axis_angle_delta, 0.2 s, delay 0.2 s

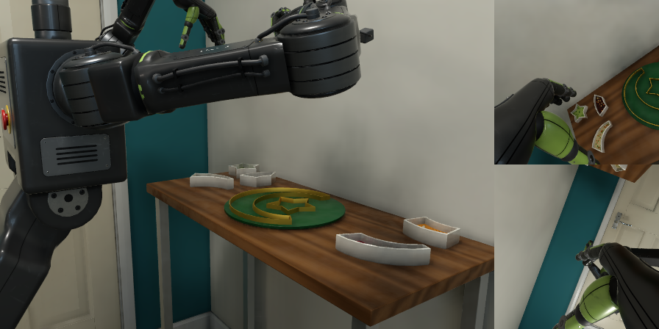R 520 -65 500, 35 67 66, -4 71 -70, 96, tips 15 -12 123, 24 105 124, 6 106 125, -10 40 66, -21 39 59. L 433 211 427, 0 0 -100, -100 0 0, 96, tips 15 12 123, 21 -106 124, 4 -106 125, -13 -107 122, -28 -104 102. Base. Camera -138 -883 360, 53 82 -21, 84 -55 0

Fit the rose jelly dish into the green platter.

right position: 10.4 -11.0 -10.4; rotation: 0.46 0.81 -0.37 62.8; thumb: 0.0 0.0 0.0; index: -0.1 0.0 0.0; ring: 0.0 0.0 0.1; little: 0.0 0.0 0.0
left position: 0.0 0.0 0.0; rotation: 0.08 -0.99 -0.08 0.1
base: 0.0 0.0 0.0
